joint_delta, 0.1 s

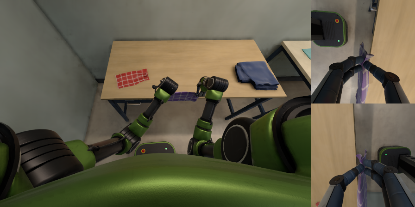R joints 21 -2 124 15 -82 161, 474 -340 971, 4 0 -100, -100 -2 -4, 0, tips 0 -6 146, 12 9 146, -12 7 147. L joints -44 14 103 -27 -84 -143, 486 -99 969, 5 0 -100, 100 -4 5, 0, tips 0 9 145, 12 -7 146, -12 -8 146. Torso joints 677. Base. Camera 94 -7 1661, 42 -3 -91, -8 -100 0

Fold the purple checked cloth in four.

R484473478493540493500t500516491i500488495m500486494 L511475491519526504500t500486494i500510496m500510496 B500500500
